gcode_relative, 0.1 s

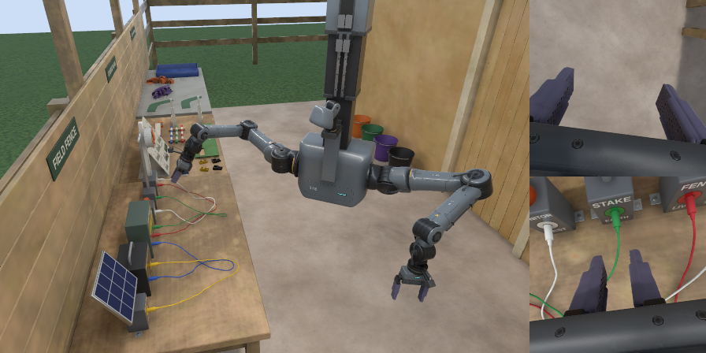R 172 -790 158, 32 -45 -83, -82 -57 -1, 28. L 395 402 24, 14 -6 -99, 37 -92 11, 94. Base. Camera 1529 292 1127, -80 -34 -50, -39 92 0

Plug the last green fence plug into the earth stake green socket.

T1 G91 G1 X-7.9 Y11.8 Z12.4 A0.0 B0.2 C-0.1 S28.2
